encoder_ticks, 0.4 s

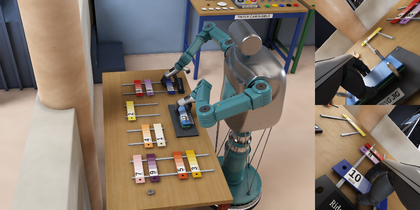R joints 73 86 -94 127 35 -47 65, 416 -363 17, 0 0 -100, 100 0 0, 51, tips 15 14 124, 21 79 125, 4 80 125. L joints 83 14 -97 121 37 -100 107, 400 -4 57, 0 -1 -100, -100 -2 0, 40, tips 15 -20 124, 21 -74 125, 5 -75 125. Torso joints 296. Base. Camera 822 1532 1333, -13 -78 -61, -99 15 2
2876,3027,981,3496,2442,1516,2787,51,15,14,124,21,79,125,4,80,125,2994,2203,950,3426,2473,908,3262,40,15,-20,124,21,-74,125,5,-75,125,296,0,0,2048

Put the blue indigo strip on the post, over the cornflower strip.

2874,3026,980,3494,2437,1518,2789,49,15,17,124,21,77,125,4,78,125,2979,2204,936,3417,2452,920,3264,25,16,-32,122,21,-67,124,5,-70,124,296,0,0,2048
